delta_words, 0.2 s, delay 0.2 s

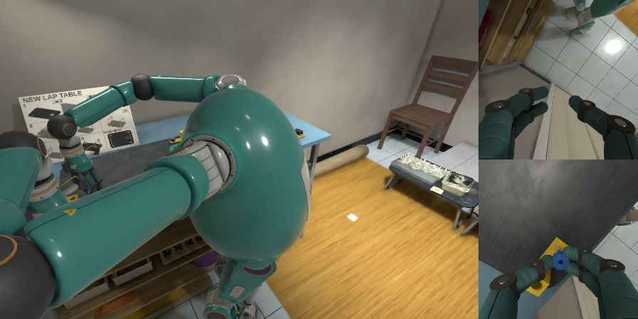R -513 549 675, 2 100 0, 94 -2 -33, 12, tips 0 -14 145, 12 14 146, -12 16 146. L -372 449 370, 0 100 1, 88 1 -47, 27, tips 0 23 145, 12 -21 147, -12 -21 147. Base. Camera 1466, -1 54 84, 100 1 0

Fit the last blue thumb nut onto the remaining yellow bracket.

R left 1 down 15 away 3 tipright 1 close 12t500514494i500491497m500487495 L right 0i500500500m500500500 B500500500
